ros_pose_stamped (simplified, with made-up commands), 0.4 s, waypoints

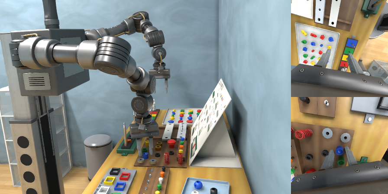R 480 -173 27, 0 0 -100, -94 -34 0, 35. L 493 278 182, 0 0 -100, -100 0 0, 54. Base. Camera 687 -1191 502, -18 96 -23, 98 17 -6
right_pose: {position: {x: 0.4797, y: -0.1727, z: 0.0269}, orientation: {x: 0.820, y: -0.573, z: -0.001, w: 0.001}}
right_gripper: {position: 0.0349}
left_pose: {position: {x: 0.4932, y: 0.2780, z: 0.1820}, orientation: {x: -0.706, y: 0.708, z: 0.001, w: 0.000}}
left_gripper: {position: 0.0536}
base: {forward: 0.0000, left: 0.0000, turn_left: 0.000}

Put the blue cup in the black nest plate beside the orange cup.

right_pose: {position: {x: 0.4795, y: -0.1725, z: 0.0235}, orientation: {x: 0.820, y: -0.572, z: 0.000, w: 0.000}}
left_pose: {position: {x: 0.4934, y: 0.2779, z: 0.1817}, orientation: {x: -0.706, y: 0.708, z: 0.000, w: 0.000}}
